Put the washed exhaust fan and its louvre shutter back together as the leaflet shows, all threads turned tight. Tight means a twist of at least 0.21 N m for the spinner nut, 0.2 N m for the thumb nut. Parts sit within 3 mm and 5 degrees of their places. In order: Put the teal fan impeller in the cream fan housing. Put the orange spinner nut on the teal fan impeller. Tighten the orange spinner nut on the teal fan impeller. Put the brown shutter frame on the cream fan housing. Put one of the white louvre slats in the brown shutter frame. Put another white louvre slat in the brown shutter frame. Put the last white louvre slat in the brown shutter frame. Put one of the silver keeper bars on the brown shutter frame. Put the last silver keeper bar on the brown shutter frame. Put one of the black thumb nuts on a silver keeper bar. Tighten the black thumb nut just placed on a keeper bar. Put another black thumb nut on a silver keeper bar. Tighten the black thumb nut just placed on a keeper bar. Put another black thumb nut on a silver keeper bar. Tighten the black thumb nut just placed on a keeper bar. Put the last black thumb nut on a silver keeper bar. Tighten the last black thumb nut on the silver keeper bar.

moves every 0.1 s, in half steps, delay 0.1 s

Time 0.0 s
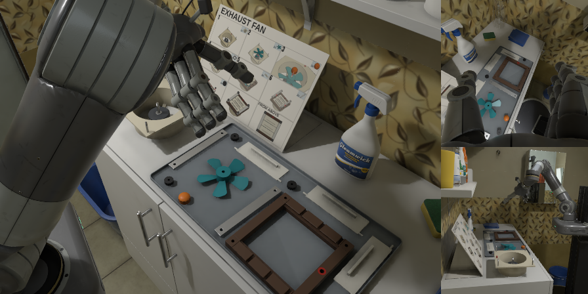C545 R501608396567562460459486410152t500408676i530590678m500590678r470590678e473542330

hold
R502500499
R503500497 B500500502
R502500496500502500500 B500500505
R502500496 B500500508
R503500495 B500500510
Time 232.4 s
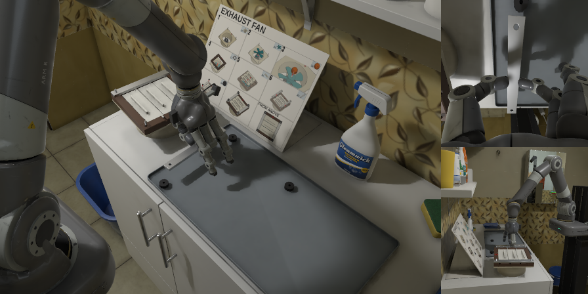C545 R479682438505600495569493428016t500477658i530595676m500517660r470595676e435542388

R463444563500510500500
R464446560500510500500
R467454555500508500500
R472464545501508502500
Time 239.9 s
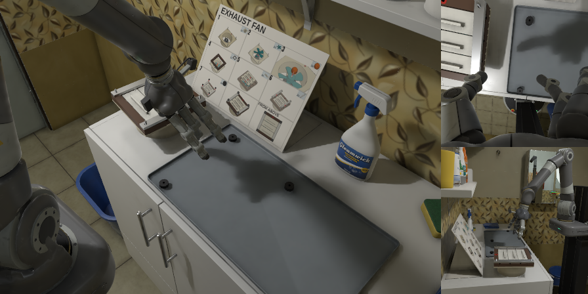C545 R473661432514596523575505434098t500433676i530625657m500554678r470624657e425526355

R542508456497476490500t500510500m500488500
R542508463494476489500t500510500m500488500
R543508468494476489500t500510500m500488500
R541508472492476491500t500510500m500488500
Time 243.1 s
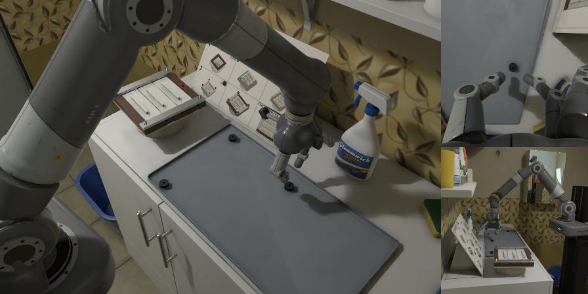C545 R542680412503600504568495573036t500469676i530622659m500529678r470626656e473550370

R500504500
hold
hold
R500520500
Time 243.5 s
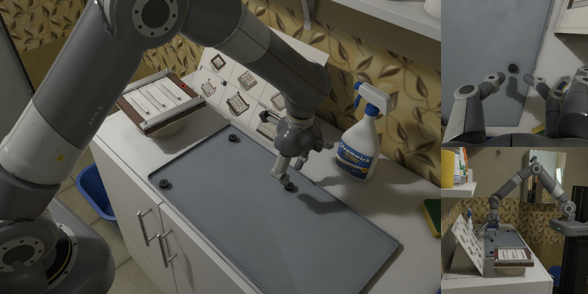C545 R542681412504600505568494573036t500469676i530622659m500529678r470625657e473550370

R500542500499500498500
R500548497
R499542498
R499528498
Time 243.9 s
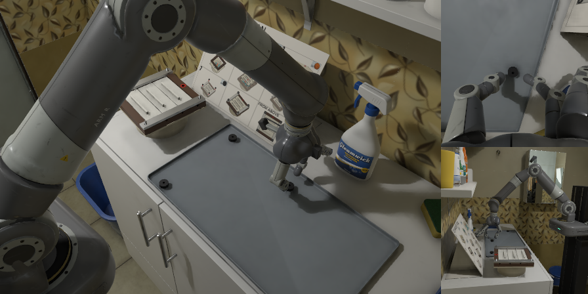C545 R542689412504600504568494573036t500469676i530622659m500529678r470625657e476554373

R500520500
R500512500
R500508500
Rt500504500i500502498m500495500
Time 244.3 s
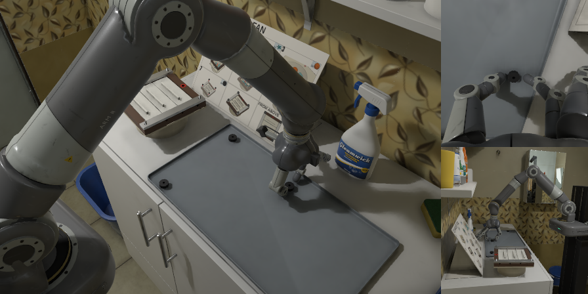C545 R542693412504600504568494573036t500469676i530622659m500529678r470625657e477555373

Rt500510501
Rm500494500
Rt500505500m500494500
Rt500507499m500494500
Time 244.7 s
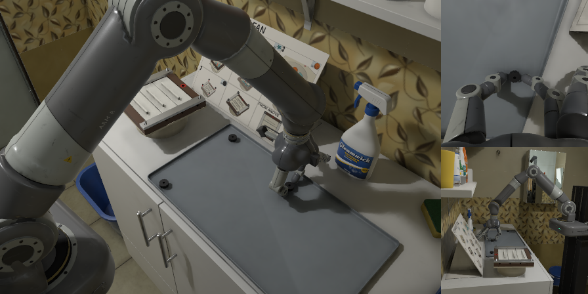C545 R541692412504600504568495573028t500472677i530621660m500523678r470625657e477555374

Rt500505498m500497499
Rt500509497i500500499m500494497r500497502
Rt500511497i500495504m500492497r500492507
Ri500492506r500490509
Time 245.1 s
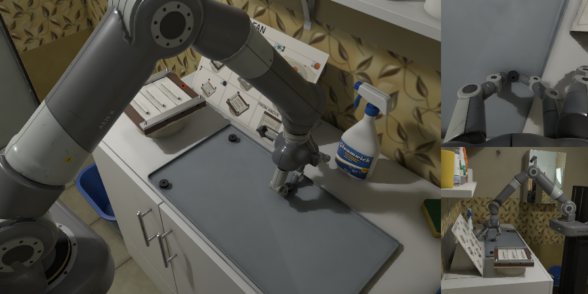C545 R542693412504600503568495573022t500474676i530620662m500519677r470622659e477556374

R501498502t500509498i500493505r500491507
R501490502i500496503r500493505
R501484502t500506498i500499501r500493505
R500478500m500491497
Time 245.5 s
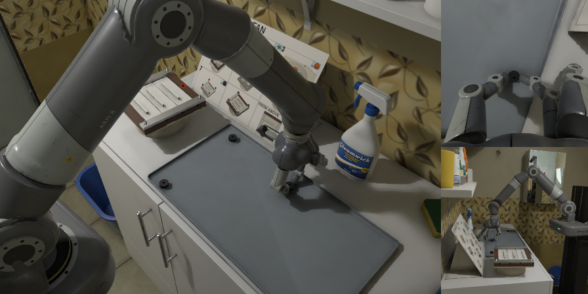C545 R542691412504600504568494573020t500477676i530607671m500520678r470611668e476554373

R500472500r500495503
R500466500r500498501
R500466500
R500472500i500499500r500497501
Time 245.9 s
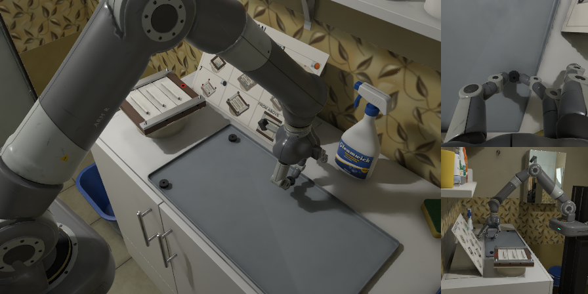C545 R542685412505600504568494573020t500477676i530609670m500520678r470606671e474551371

R500486500
R500494500t500505499r500495502
Ri500495503r500494503
R500500500i500493504r500494503
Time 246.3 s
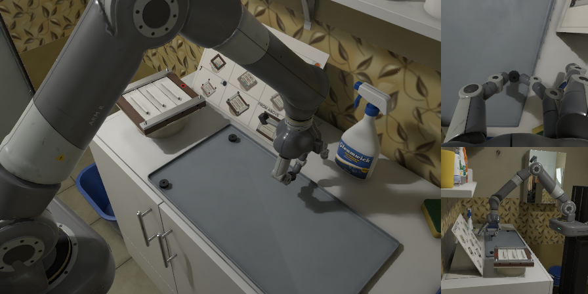C545 R542682412504600504568494573020t500477676i530607670m500520678r470602673e473550371

R497500503m500490496r500494503
R484490518505492496500
R466478538507482492500t500506498i500497501r500497501
R450466553508474488500
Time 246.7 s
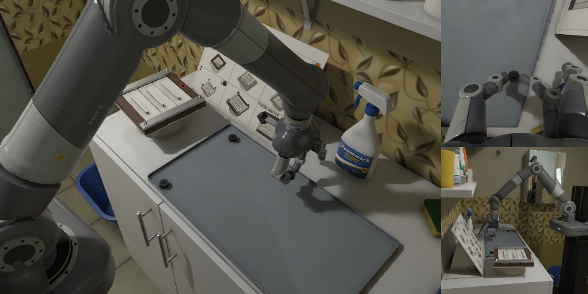C545 R540681415506600507564491576020t500476676i530600674m500520678r470596676e470548370

R442462565509470485500i500497501m500492497
R439462570509468485500i500497501
R437464572507468487500
R437466572506466488500
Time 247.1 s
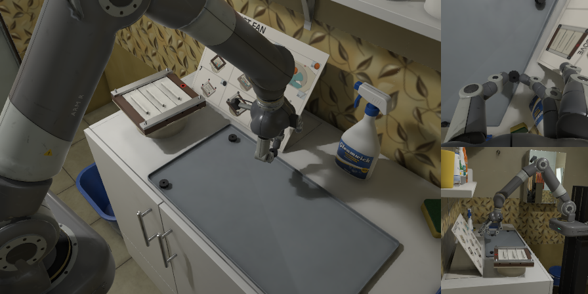C545 R527672429514598515544480588020t500476676i530597675m500520678r470594676e459540369

R434468574506466488500
R434468574504466489500
R434468577502466490500
R434472577501466489500
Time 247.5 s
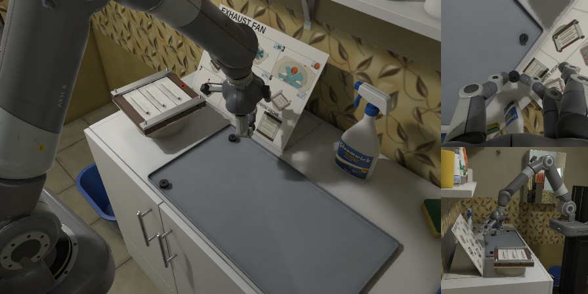C545 R514666444518596522521475594020t500477676i530596676m500520678r470594676e453538370

R432474578501464492500
R432476578499464493500i500499501m500490496
R435480578498464494500
R433482580498464494500
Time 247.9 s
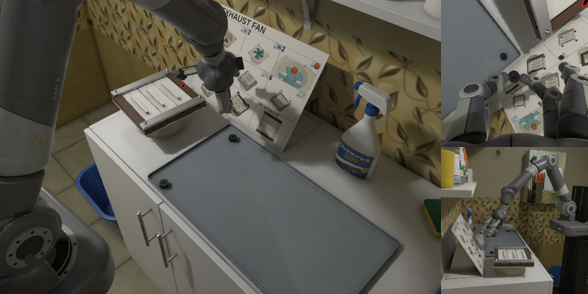C545 R497660463518595527489474596020t500476676i530596676m500520678r470594676e447537374

R432484581496464495500i500499500m500492497
R435486578493464498500
R435486578492464499500
R436490577490466500500m500490497
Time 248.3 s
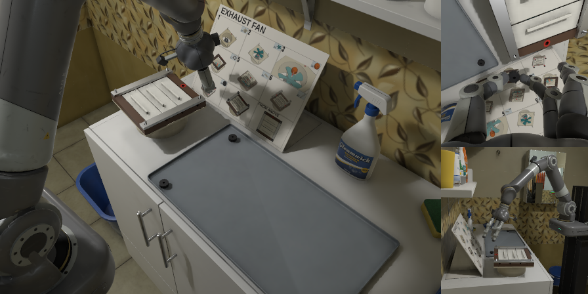C545 R483656481513595527462480590020t500477676i530594676m500520678r470594676e446542382

R436490577488466502500
R438494576487466503500
R441496573485468504500
R443498569484468505500
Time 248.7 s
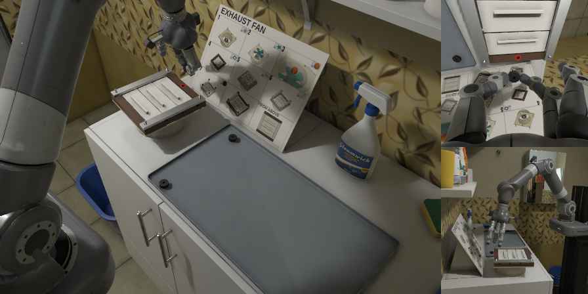C545 R469654498505598519440487579020t500477676i530594676m500520678r470594676e447552396

R446500567485470507500
R451508560485474507500
R459514551488476507500
R472524535492484506500
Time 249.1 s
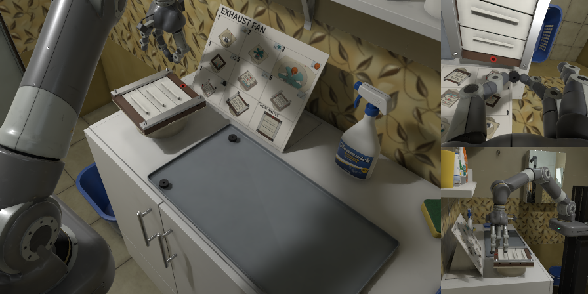C545 R458655510498600509426493567020t500477676i530594676m500520678r470594676e446565408

R485528520497492503500
R495518507
hold
R500500500500500500500
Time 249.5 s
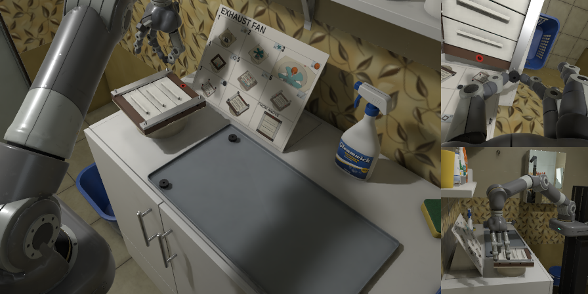C545 R454660515495600504421493561020t500477676i530594676m500520678r470594676e444575415

hold
hold
R498516501
R497530500
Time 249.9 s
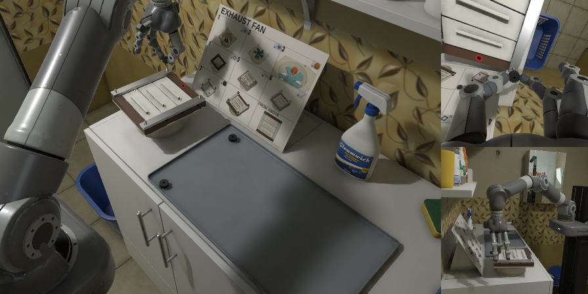C545 R454660515495600504421493561020t500477676i530594676m500520678r470594676e444575416

R497532500
R498520501
R500512500
R500510500
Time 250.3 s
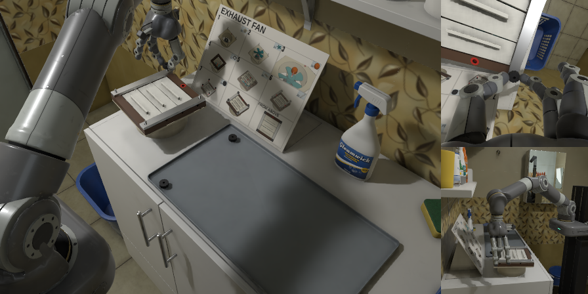C545 R453666515495600504421493561020t500477676i530594676m500520678r470594676e445577417

R500510500
R500506500
R500504500m500492497
hold
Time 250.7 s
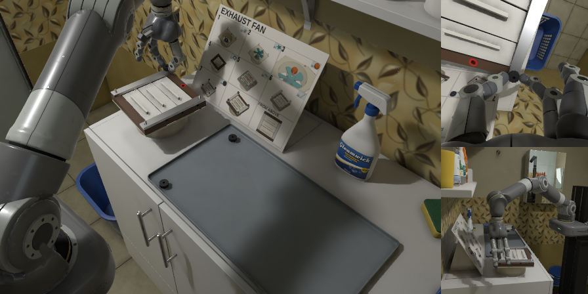C545 R453667515495600504421493561021t500476676i530594676m500520678r470594676e445577417

hold
Rt500505499m500494498
Rt500502500m500498500
Rt500499500m500501500
Rt500498500m500502500
R500504500t500496500m500503500
Rt500496500m500504500
hold
Ri500513494m500503500r500513494
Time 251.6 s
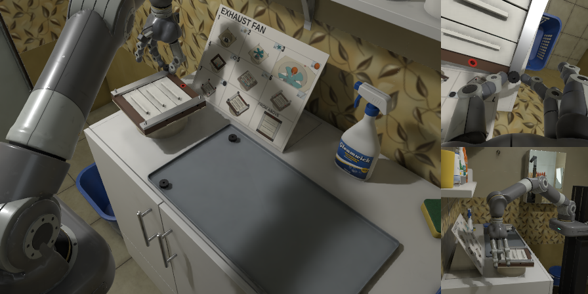C545 R453668515495600504421493561028t500472677i530594676m500524678r470594676e445578417

Ri500520489r500520489
Rt500500499i500523486r500523486
Ri500518487
Ri500512491m500501500r500512491
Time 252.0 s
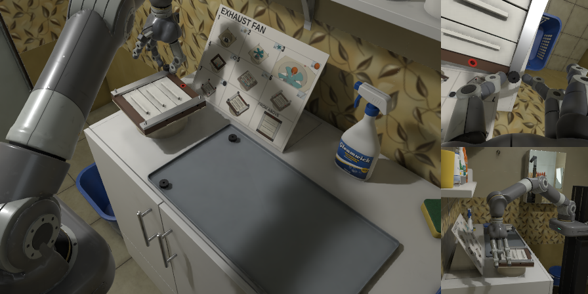C545 R453668515495600504421493561031t500471676i530615665m500526678r470614665e445578417

Ri500507494r500507494
Rr500505495
R500498500497500497500
R499498498495500497500t500504500i500501499m500497500r500502498
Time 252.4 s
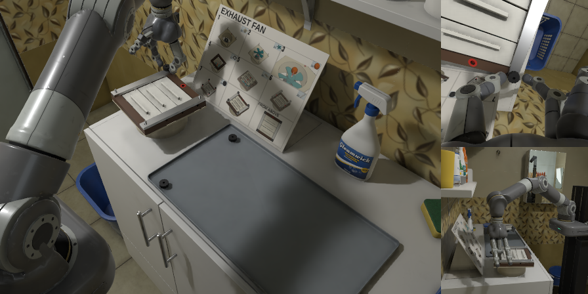C545 R453668515495600504421493561032t500471676i530623658m500526678r470623659e445578417

Rm500496500
R502500499499500498500t500504500
Rt500504500m500496500
Rt500504500m500496500
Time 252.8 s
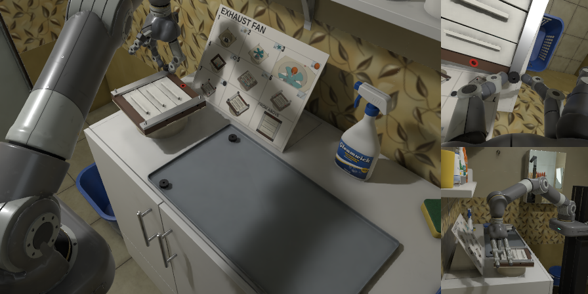C545 R453668515497600502421496561025t500475676i530624657m500523678r470625657e443579418

Rt500504500m500496500
Rt500501500m500498500
Rt500504499i500496504m500494498r500496504
R500502500500506500500t500505498i500493506m500492497r500493506
R500502500500540500500i500493506r500493506
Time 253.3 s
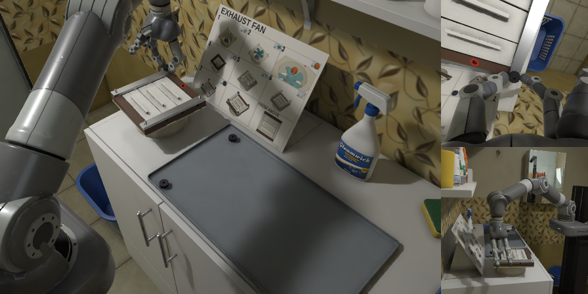C545 R453668515497600502422496562021t500476676i530622660m500521678r470622659e443579418

R500500500500576500500t500507498i500492506m500491497r500492506
R500500500500592500500t500506498i500492506r500492506
R499500498500596500500i500492506r500492506
R499500498500598500500i500492505r500492505
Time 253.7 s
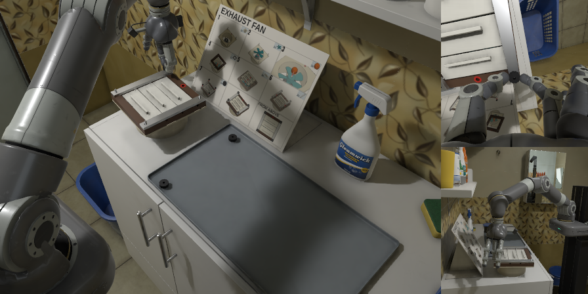C545 R453668515498600503467497594020t500477676i530613666m500521678r470614666e441577418

R500500500500598500500i500492505r500492505
R500500500500598500500i500493504r500492505
R499500498500598500500i500492504r500492505
R499500498500598500500r500492504
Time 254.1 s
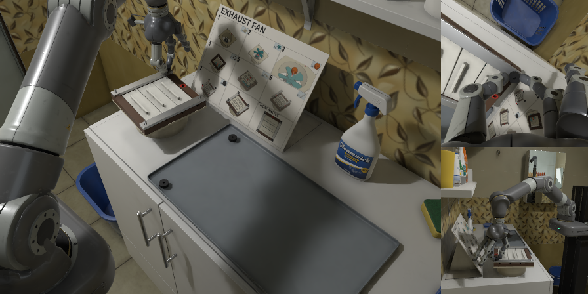C545 R453668515501600503549497587020t500477676i530603672m500521678r470603672e435576418

R500500500500598500500i500494503
R498500501500598500500i500494503r500496502
R498500501500598500500r500496502
R500500500500598500500
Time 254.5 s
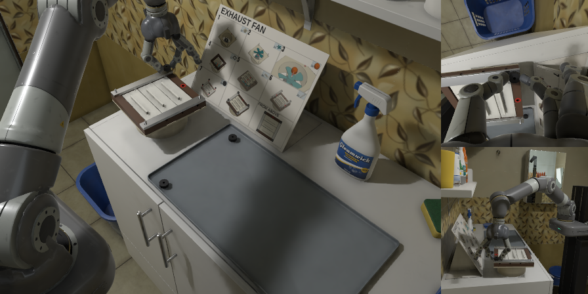C545 R453668515503600501595497530020t500477676i530596676m500521678r470597675e430578420

R500500500500598500500
R500500500500598500500
R500500500500596500500
R498498501500598500500
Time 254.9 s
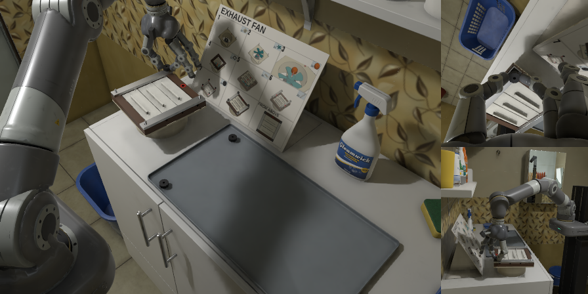C545 R453668515503600499590497456020t500477676i530595676m500521678r470595677e427581422

R500500500500598500500
R500500500500598500500
R500498500500598500500
R500500500498596501500
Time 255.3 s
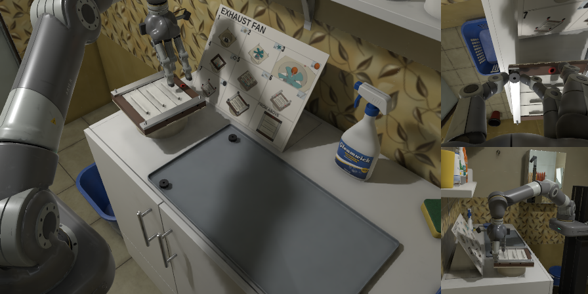C545 R453668515501600497535497406021t500477676i530595676m500521678r470595677e425584424

R500500500498598501500
R500498500499598498500
R500498500499592498500
R500500500500560500500
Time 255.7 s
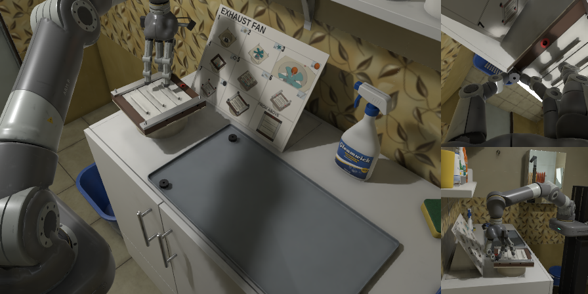C545 R453668515498600496463496407021t500477676i530595676m500521678r470595677e423587425

hold
hold
hold
R500498500500500500500t500503499m500495499
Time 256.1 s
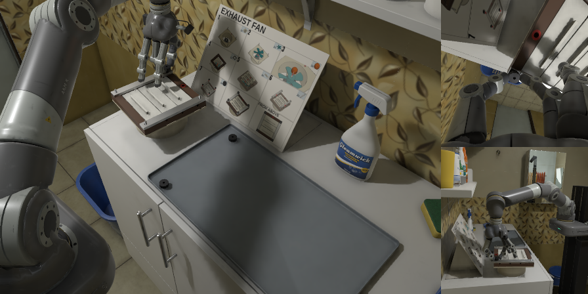C545 R453668515498600497455496411021t500477676i530595676m500521678r470595677e423586425

R500496500t500501500m500499500
R500492500t500499500m500501500
R500490500502498499500t500497500m500502500
R500490500502488499500t500496500m500504500
R499492498500472500500t500495500i500507497m500505500r500507497
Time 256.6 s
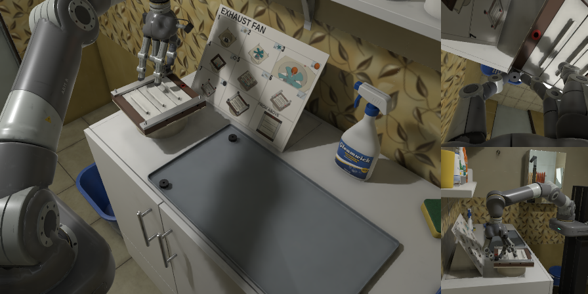C545 R453666516498600497456497410024t500475676i530595676m500523678r470595677e422585425

R502496499500440500500t500496500i500517491r500517491
R502498499500410500500t500497500i500519489r500521487
R500500500500398500500t500498500i500515490r500519487
R498500501500396500500i500511492m500501500r500512491
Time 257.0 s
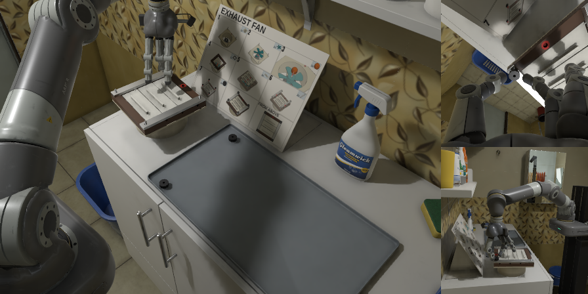C545 R453665515500600497507497400033t500471676i530611668m500527678r470612667e424584424

R499500498500396500500i500511491r500510492
R500500497500396500500
R499498498500396500500
R500498500500396500500i500504496r500502498
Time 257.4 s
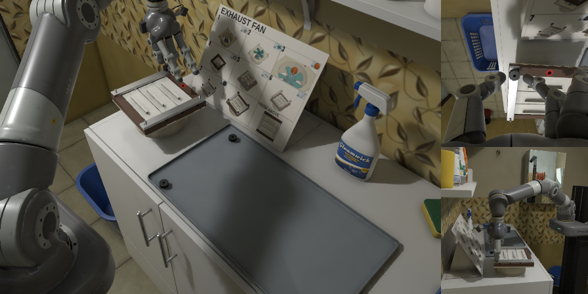C545 R453665515503600498577497436034t500470676i530621660m500528678r470623658e426581422

R502500499500396500500
R502500499500398500500
R500498500500398500500i500504496
R499500498500396500500i500503497
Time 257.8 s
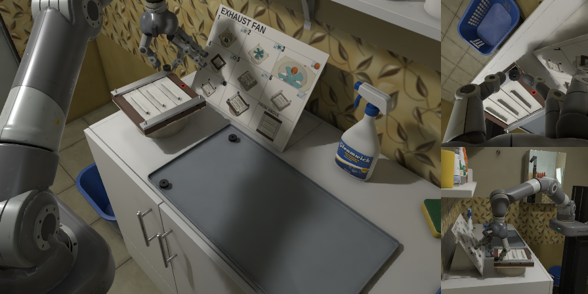C545 R453665515504600500599496511035t500470676i530622660m500528678r470624657e429578420

R500500497500396500500
R502498499500396500500
R502500499500398500500
R500500500500400500500i500503497
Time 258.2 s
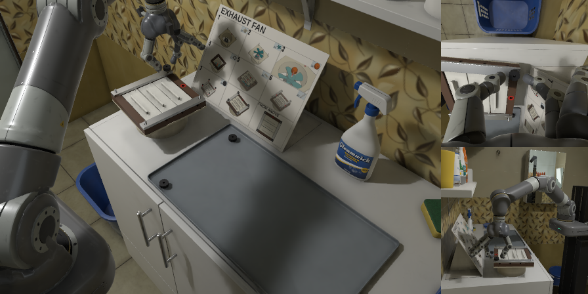C545 R453665515502600503561496579035t500470676i530621660m500528678r470625657e434575418

R500498500500402500500
R502498499498402501500
R502500499498402501500i500503497
R500502500500406500500
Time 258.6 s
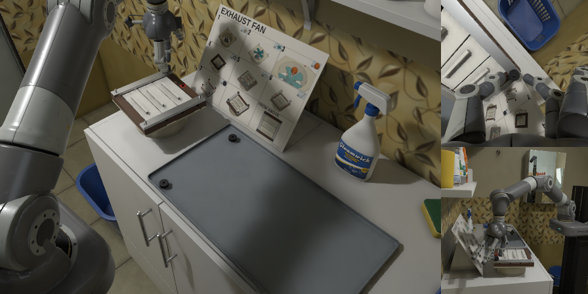C545 R453665515500600503489497599035t500470676i530620661m500528678r470625657e438575417

R500500500500406500500i500503497
R502500499500406500500i500503497
R503500500500406500500i500506494e528516500
R501500502500406500500
